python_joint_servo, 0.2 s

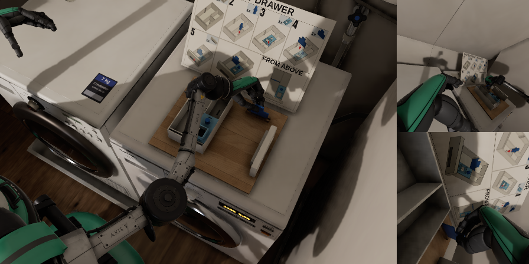R joints 84 17 -71 51 17 -68 12, 762 -241 68, 16 -71 -69, 98 22 0, 1, tips 15 37 124, 23 54 125, 5 52 126, -9 40 60, -21 39 54. L joints 21 33 38 118 94 -91 36, 433 299 248, 6 -90 -44, -99 0 -12, 96, tips 15 12 123, 21 -106 124, 4 -106 125, -13 -107 122, -28 -104 102. Torso joints 214. Base. Camera 222 -512 978, 34 33 -88, 66 -75 -2
right.servo_j([1.467, 0.301, -1.241, 0.886, 0.297, -1.188, 0.207])
right.gripper.move(0.001)
right.move_thumb(0.015, 0.037, 0.124)
right.move_index(0.023, 0.054, 0.125)
right.move_middle(0.005, 0.052, 0.126)
right.move_ring(-0.009, 0.040, 0.060)
right.move_little(-0.021, 0.039, 0.054)
left.servo_j([0.361, 0.578, 0.655, 2.065, 1.640, -1.580, 0.621])
left.gripper.move(0.096)
left.move_thumb(0.015, 0.012, 0.123)
left.move_index(0.021, -0.106, 0.124)
left.move_middle(0.004, -0.106, 0.125)
left.move_ring(-0.013, -0.107, 0.122)
left.move_little(-0.028, -0.104, 0.102)
torso.move(0.214)
base.move(0.000, 0.000, 0.000)

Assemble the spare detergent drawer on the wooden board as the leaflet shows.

right.servo_j([1.475, 0.301, -1.237, 0.889, 0.301, -1.196, 0.199])
right.gripper.move(0.000)
right.move_thumb(0.017, 0.054, 0.118)
right.move_index(0.022, 0.047, 0.123)
right.move_middle(0.005, 0.044, 0.121)
right.move_ring(-0.009, 0.040, 0.058)
right.move_little(-0.021, 0.039, 0.052)
